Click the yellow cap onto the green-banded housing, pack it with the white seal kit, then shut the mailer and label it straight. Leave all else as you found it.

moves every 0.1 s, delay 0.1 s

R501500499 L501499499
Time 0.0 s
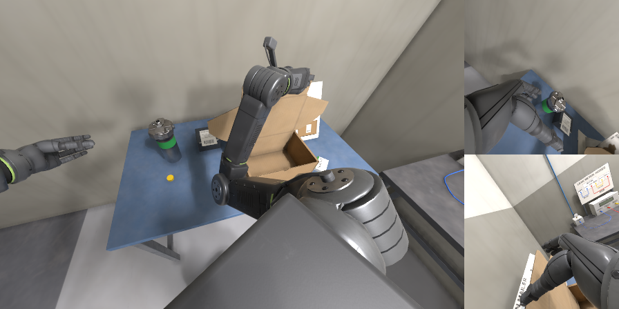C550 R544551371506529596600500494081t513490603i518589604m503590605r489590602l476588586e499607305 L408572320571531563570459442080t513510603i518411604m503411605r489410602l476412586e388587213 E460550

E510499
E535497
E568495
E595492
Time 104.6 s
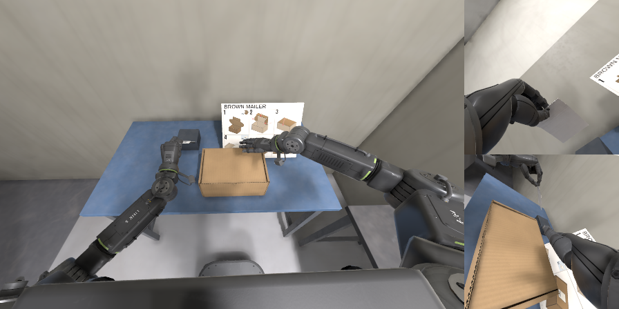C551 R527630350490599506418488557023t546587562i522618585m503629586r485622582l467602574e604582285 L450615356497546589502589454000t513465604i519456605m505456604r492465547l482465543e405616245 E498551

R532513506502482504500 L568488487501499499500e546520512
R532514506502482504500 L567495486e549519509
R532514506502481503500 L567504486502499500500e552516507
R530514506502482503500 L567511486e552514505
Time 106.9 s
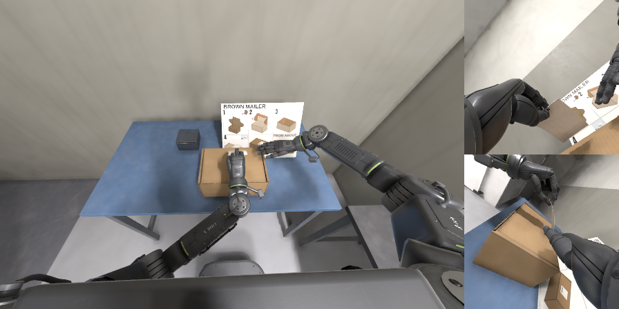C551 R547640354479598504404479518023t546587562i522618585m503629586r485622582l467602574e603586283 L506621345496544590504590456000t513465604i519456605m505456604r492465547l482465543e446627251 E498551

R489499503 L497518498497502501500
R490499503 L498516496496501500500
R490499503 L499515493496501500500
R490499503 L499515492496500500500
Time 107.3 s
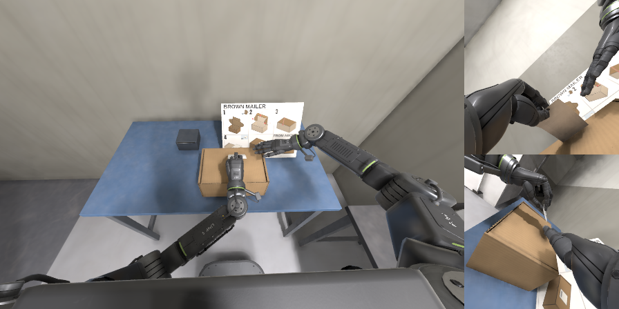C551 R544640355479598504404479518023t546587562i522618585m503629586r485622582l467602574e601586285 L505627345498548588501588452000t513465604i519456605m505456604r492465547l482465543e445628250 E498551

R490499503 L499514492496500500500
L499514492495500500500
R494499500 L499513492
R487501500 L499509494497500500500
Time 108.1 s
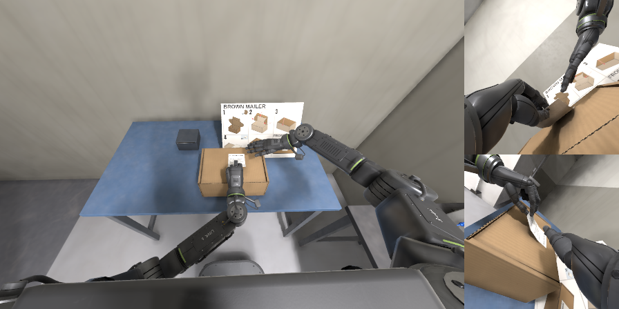C551 R535641357479598504404479518023t546587562i522618585m503629586r485622582l467602574e596588288 L505636341498554584501584446000t513465604i519456605m505456604r492465547l482465543e445628246 E498551

R487515499
R494518499 L500499498
R498521499
R500522499
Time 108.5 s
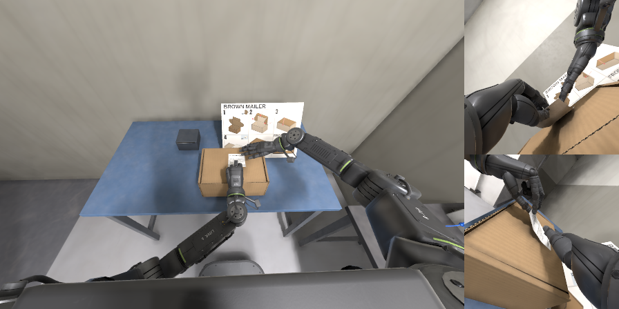C551 R529647358479598503404479518023t546587562i522618585m503629586r485622582l467602574e592591290 L505635341498555584501584445000t513465604i519456605m505456604r492465547l482465543e445628246 E498551

R499521499
R500514499
Lt501494498i499504499m500503499r500499500
R499503498i500501498 Lt500498500i500501500m500501500
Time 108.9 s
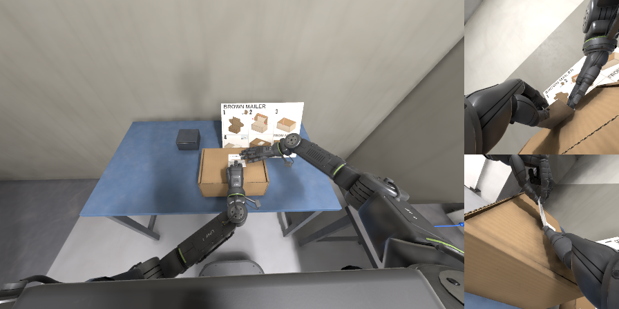C551 R529653358478598504404478518025t546587562i523620583m503630584r485622581l467602574e589594290 L505635341498555584501584445000t513465604i519456605m505456604r492465547l482465543e445628246 E498551

Rm500498503r500499501 Lt500501500i500499500m500499500r500501500
Rm501497503 Lt500501500m500499500r500501500
Ri500501498m501497504 Lt500502500i500498500m500498500
Ri500501498m501496504 Lt500503500i500497500m500497500
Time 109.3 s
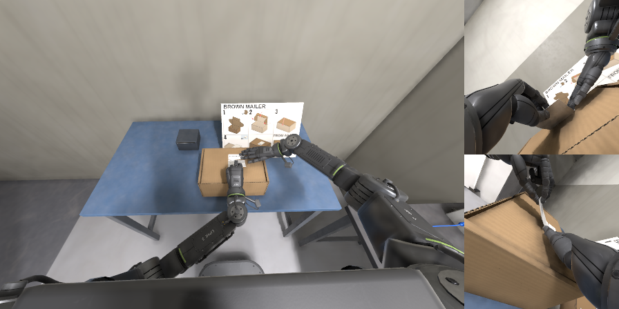C551 R529654358478597504404477518026t546587562i522620582m503631583r485622581l467602574e589595290 L505635341498555584501584445000t512466604i519456605m505455605r492465547l482465543e445628247 E498551

Ri500501498r500498502l499502497 Lt500507500i500493500m500494500r500500501l500501501
Ri500500498 Lt500513500i500489500m500489500r500501503
Ri500500497m501496505 Lt500514500i500490500r499499504l500501503
Rl500502498 Lt500513500r500501505l501502504
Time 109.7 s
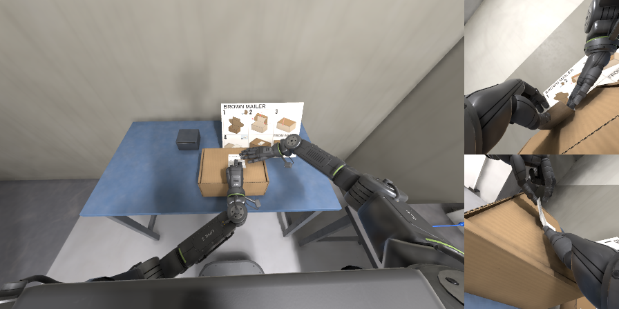C551 R529654358478597504404477518025t546587562i522620582m503630584r485622581l467602573e589595289 L505635341498555584501584445011t513473604i519449605m505449605r492465548l481465543e445628247 E498551

Ri500499499r500498502 Lt500509499l501501505
Ri500500499m501495506 Lt500505500r500500502
Ri500501500r500498503l500501498 L499499498t500502500r500500502l500500503
Ri500501501 L499498493t500499500
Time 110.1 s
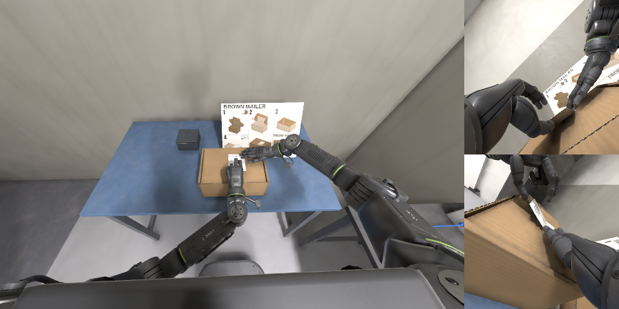C551 R529654358478597504404477518025t546587562i522620580m504631584r485622581l466604571e589595289 L505636341498555584501584445030t513485604i519443605m505443605r492466553l482467548e445628246 E498551

L499498488t500498500r500500502
Ri500499502l500501499 L499497484t500497500
L499497482t500497500r500500501
Rm499495506 L500497483t500496500
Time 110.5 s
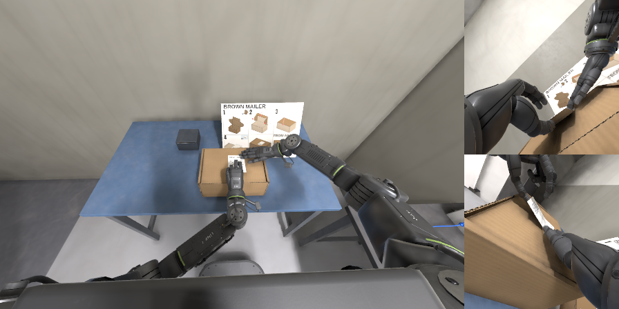C551 R529654358478597504404477518026t546587562i523622580m505630584r485622582l467603573e589595289 L505635338498555584501584445029t513484604i519443605m505443605r492466555l482467550e444629244 E498551

Rm499494506l499501498 L500498484
Lt499497500
Rm499495505 L499499495t499497501
Rm499493507l500501499
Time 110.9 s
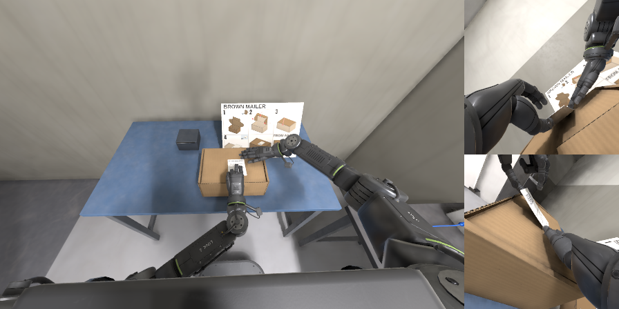C551 R529654358478597504404477518025t546587562i522621581m504630585r485622582l466603572e589595290 L506634333498555584501584445025t513480604i519443605m505443605r492466555l482467550e443629241 E498551

Rl500501499
hold
Rm498493507r501498501l500501498
hold
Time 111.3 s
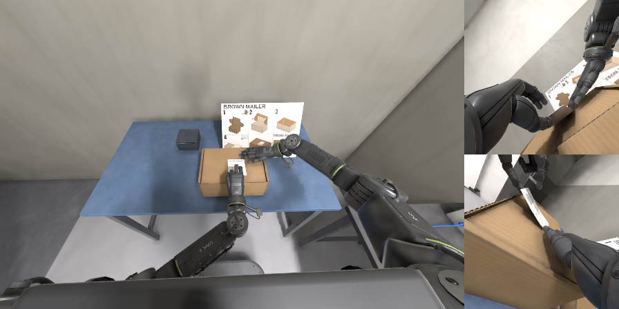C551 R529654358478597505404477518025t546587562i522621581m504629585r485622582l466604571e589595290 L506634333498555584501584445023t512478605i519443605m505443605r492466555l482467550e443629241 E498551

Lt500501499
Rm498492508r500498502l500501499 L500500499
hold
Rl500501499 Lt500501500
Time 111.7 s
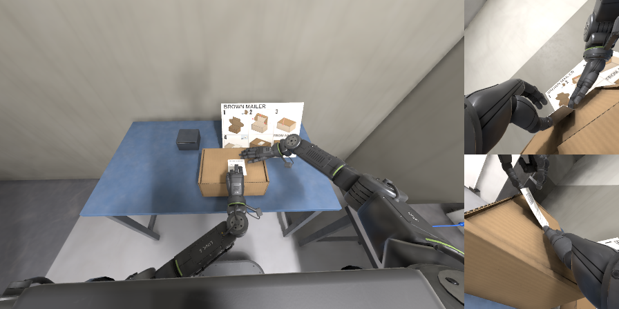C551 R529654358478597504404477518025t546587562i522621581m504629585r485621581l467603572e589595290 L506634333498555584501584445023t512479604i519443605m505443605r492466555l482467550e443629241 E498551

Rm498492509r501498502l500501498
hold
Lt501501500
Rl500501499 L499500500
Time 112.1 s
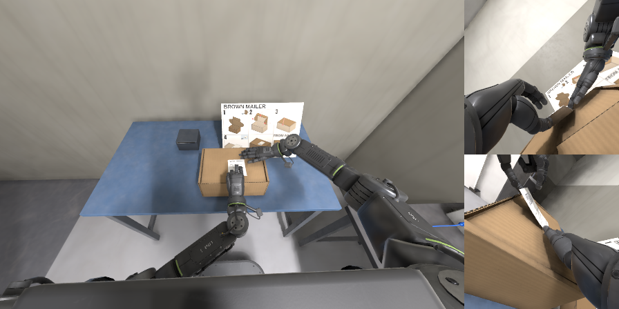C551 R529654358478597505404477518025t546587562i522621581m504629585r485621582l467603572e589595290 L506634333498555584501584445024t512480604i519443605m505443605r492466555l482467550e443629241 E498551

Rm498493508l500501499 L499500503
Rm498493507 L498501505
Rl499501498 L498501506
Rm498492508 L498502506
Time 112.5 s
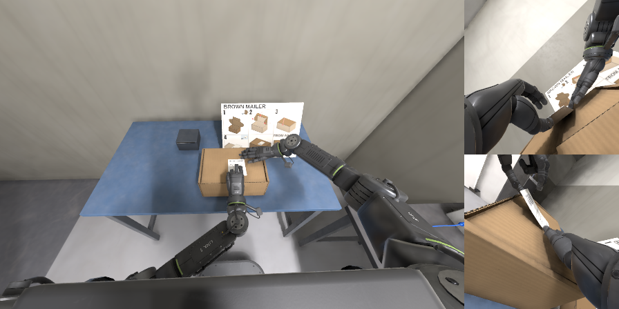C551 R529654358478597505404477518025t546587562i522621581m504629586r485621582l467604571e589595290 L506635334498554584501584446025t513480604i519443605m505443605r492466555l482467550e444629242 E498551

Rm498493507r500499502
Rl500501499
Rm498493506r500499502l500501499 Lt500499500
Rm498493506r500500501 Lt500499501
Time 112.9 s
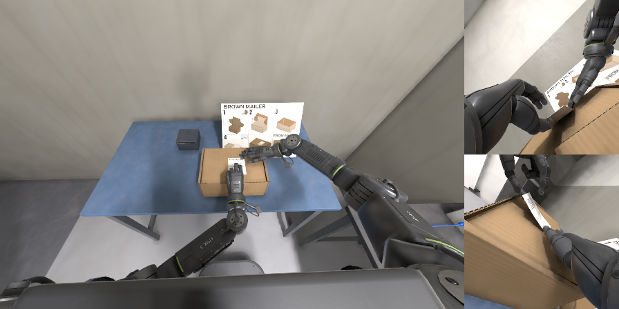C551 R529653358477597505404477518024t546587562i522621581m504628587r485620583l466603572e589595290 L505635335498554584501584446025t513480604i519443605m505443605r492466555l482467550e444629243 E498551

Rm498493505r500501500l500501498
Rm498494504
Rm499495504r500498503 Lt499499500
Rm499494504r501497504l500501499
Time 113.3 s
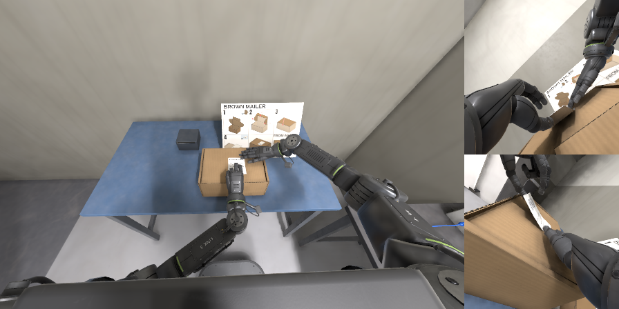C551 R529654358477597505404477518025t546587562i522621581m503629585r485622583l467603572e589595290 L505635335498555584501584445024t513480605i519443605m505443605r492466555l482467550e444629243 E498551

Rm499496503r500500499l500501499
R500498499500500498500r500497503
R499491498502500499500m499495506r500500499l500501498
R497488498503500500500m499499502 L499500501499500500500t500501499
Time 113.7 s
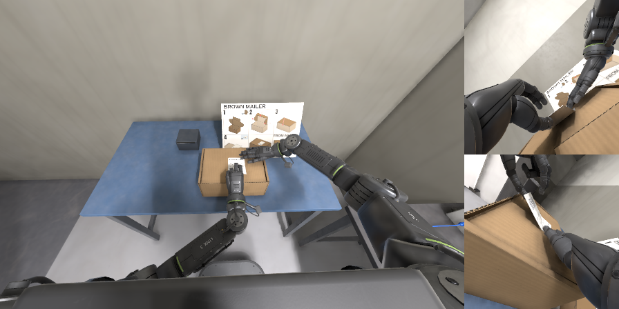C551 R529654358478597505404477518024t546587562i522621581m503628584r486621583l467604571e589595290 L505635335498555584501584445023t512479605i519443605m505443605r492466555l482467550e444629242 E498551

R496490497m500497504r500503496 L500500504497500500500
R496493496m501502499r499503496l500501499e504496500 L501501507496500499500
R495495496m501503498e503496500 L501502508495500499500
R495496496501500501500e502497500 L501503508494500500500
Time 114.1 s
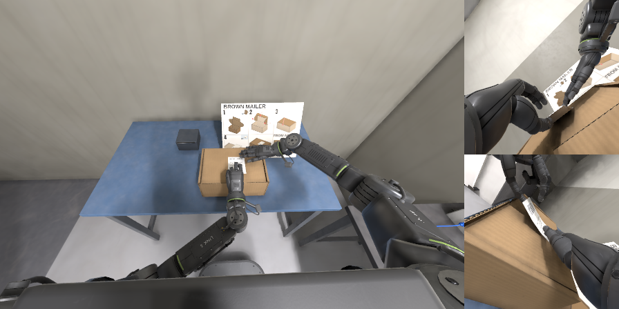C551 R528650357478597507404477517023t546587562i522621581m503625589r486620585l467603572e591594288 L505635337498557582501582443024t512480604i519443605m505443605r492466555l482467550e444629243 E498551

R495496496r500499500l499501498 L500504507494500500500
R495497496 L499504506493500500500t501500500
R495497496 L499505505493500500500
R495497496r500504495l500501499 L499503504494500500500
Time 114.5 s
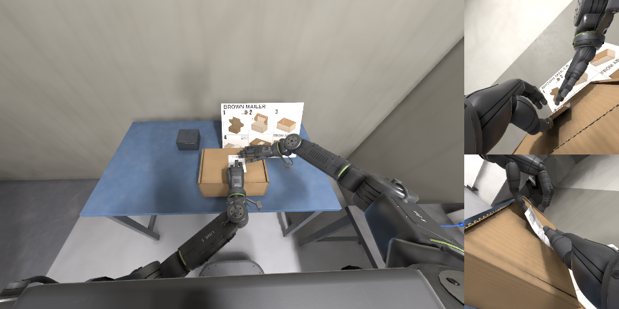C551 R527650356477597508405476517025t546587562i522621581m503629586r485618587l466603572e592593288 L506638339498563578502578437024t512480604i519443605m505443605r492466555l482467550e446629244 E498551

Rl500501499
hold
Rl500501498 Lt501500501
hold
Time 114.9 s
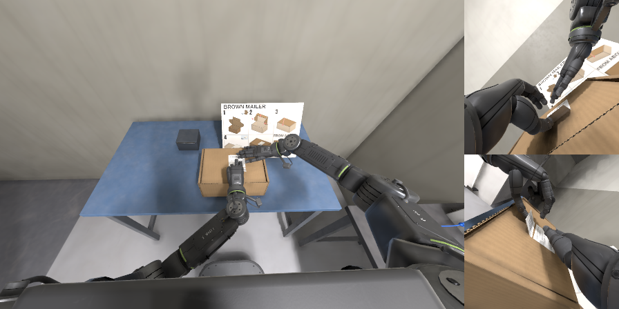C551 R526649356477597508404476517025t546587562i522621581m503629586r486619585l466604571e593593288 L506639341498567574501574433024t513480604i519443605m505443605r492466555l482467550e447629245 E498551

hold
R498503498l500501499 L499501498505500500500
R496507496l500501499 L499502497509500500500
R494509495 L499503496512501500500t500499500
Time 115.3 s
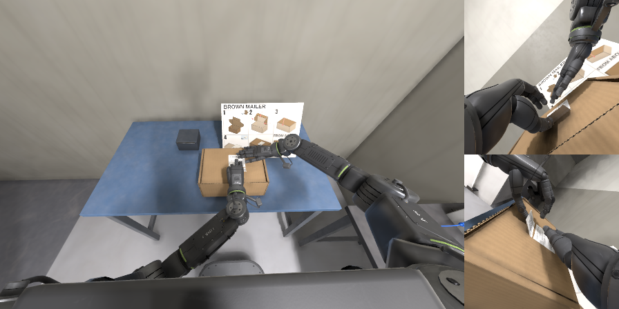C551 R526649356477597508405476517025t546587562i522621581m503629586r486619585l467603572e592593288 L506639341498566575501575434024t513480605i519443605m505443605r492466555l482467550e447629245 E498551

R494509494l500501498 L499503496512501500500
R495509496 L499501497509500500500
R497510497 L499500498
R498509499l499501499
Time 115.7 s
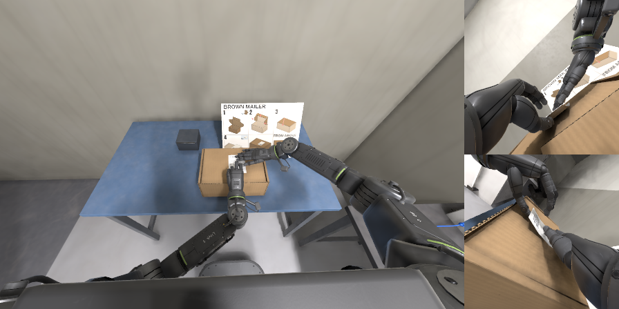C551 R524653354477597508405476517025t546587562i522621581m503629586r486619585l467603572e591595287 L506639340498555583501583445023t513479605i519443605m505443605r492466555l482467550e445628245 E498551

R499509499l499501499
R499507499500500500500r500501498
Rm500499501r500501498l500501498
R499504499 L499500500
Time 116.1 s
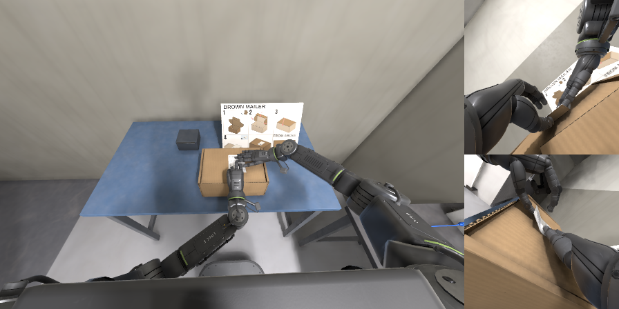C551 R524655355475596509405474517026t546587562i522621580m503631583r485622582l466604571e590597287 L506639340498554584501584446023t513479605i519443605m505443605r492466555l482467550e445628246 E498551

Rm500498503r499500499
Ri500498502m500496504r499499499l500501499 L499500497
Rr500497502l500501499 L499500494
Ri500497503m501495505r499499499 L499501493
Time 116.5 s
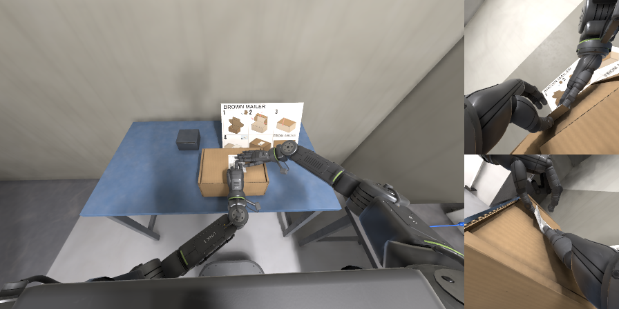C551 R524656355474596509405473517027t546587562i522622580m503631583r485623581l467603572e590597287 L506639340498554584501584446023t513479605i519443605m505443605r492466555l482467550e445628246 E498551

Rr500496502l500501498 L499500493
Ri500498503m501497504
Ri500498503m501496504r500498499
Rr499501497l500501499 L499500499
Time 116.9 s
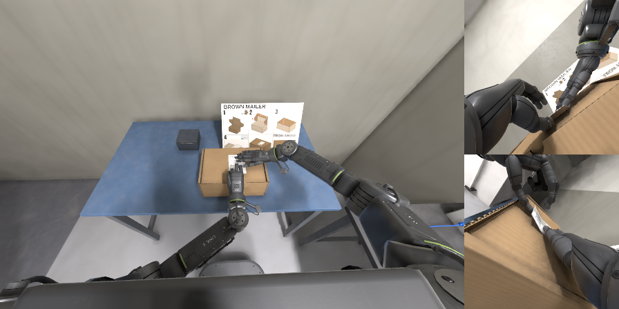C551 R524655355474596509405473517026t546587562i522621580m504631583r485622581l467603572e590597287 L506640338498554584501584446023t513479605i519443605m505443605r492466555l482467550e445629244 E498551

Ri500497504m500496505r499503495
Rm500493508r499500500
Ri500497503r500502499l499501498 L499499498
Rm501495506r501498505 L499498494
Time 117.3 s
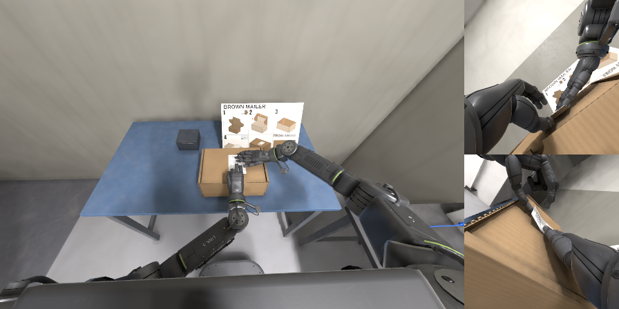C551 R524656354474596509405473517027t546587562i523622580m504631582r484623577l467604571e590597287 L506640338498554584501584446023t513479605i519443605m505443605r492466555l482467550e445629244 E498551

Ri500497503m501495507 L499497490
Ri500496504r501498503l500501499 L500496486
Ri500496505m500493508l500501499 L500496486
Ri500496505m500492509r500499502 L499497490
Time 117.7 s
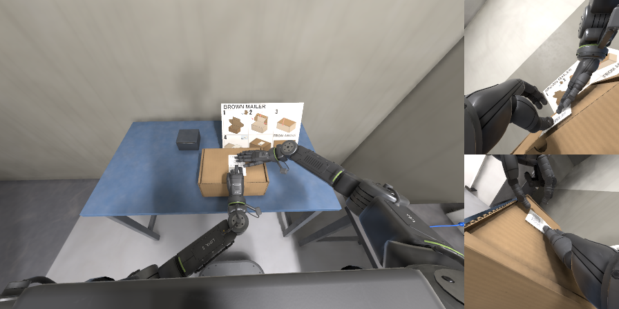C551 R524655355474596509405473517026t546587562i523621580m504631583r485623580l466603572e590597287 L506639335498554584501584446023t513479605i519443605m505443605r492466555l482467550e444629242 E498551

Ri500496505m500492509r500499502l500501499
Rm501493508
Ri500496504r500498502
Rm501492508
R499503499499500497500r500499501 L498497498
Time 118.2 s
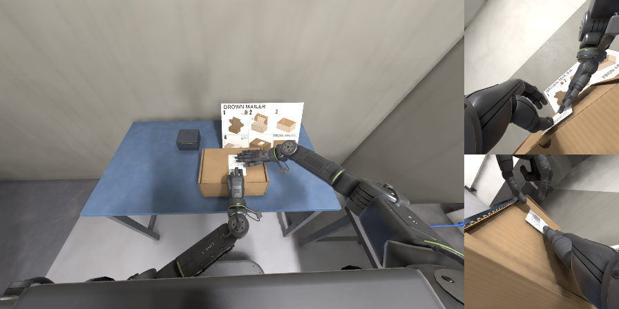C551 R524655355474596509405473517025t546587562i523621581m504630584r485622581l466604570e590597287 L506638332498554584501584446023t513479605i519443605m505443605r492466555l482467550e444629240 E498551

R498503501498500497500m500492508 L489486490
R497502503497500496500m500493507r500499501 L476473482e474500484
R496501505497500495500 L458468479e458497480
R495501507497500495500m499493507r500499502 L443471482499501500500t499503499i500497500m500497500
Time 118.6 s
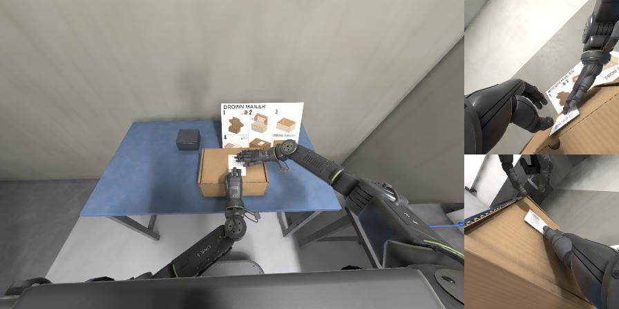C551 R523655355474596508405473517025t546587562i524620582m505629585r485622581l466604570e589597288 L503634330498554584501584446023t513479605i519443605m505443605r492466555l482467550e440629238 E498551

R495501508497500495500i498497503m498493507 L432481491498503500500t499508499i500492500m500491500
R495501508497501495500m497493507 L426490498496505500500t499514500i500486501m500486501
Ri498498502m496493507r499499501 L424496503495506500500t500517500i500483500m500483500
Ri498498502 L423499505494506500500t500517500i500484500m500484500e424458495
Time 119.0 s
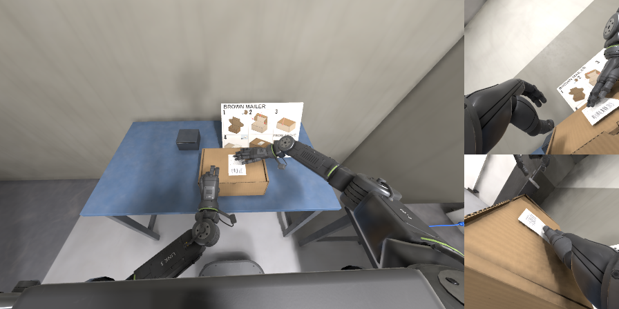C551 R522654358476597505404476517024t546587562i523619583m507629586r486622582l466604570e586596291 L481626326501557582499582443037t512485604i520436605m505435605r492466555l482467550e419624232 E498551

Rm495493507 L424500506494507501500e426449497
L428501506494506501500t500506500e435444498
Rm494493507r499500499 L450500504496504501500e458459498
Ri498499501m494493507r499500499 L476500502498502500500
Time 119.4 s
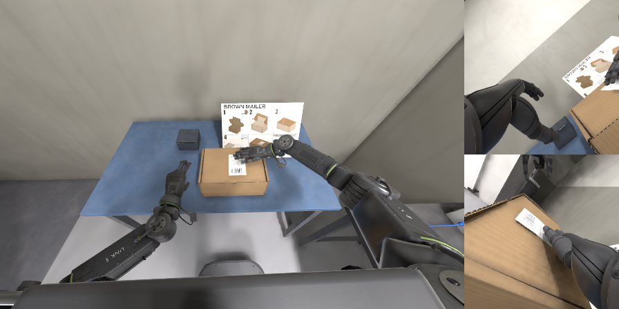C551 R522654358477597505404476517023t546587562i523618583m507628586r485621583l466604570e586595292 L455627328508563577494578437069t512502604i520420605m505420605r492466555l482467550e393607230 E498551

Rm493493507r499500498
Ri499500501r499501498
Rm493493507r499501497 L500500500
Ri499501500r499501497
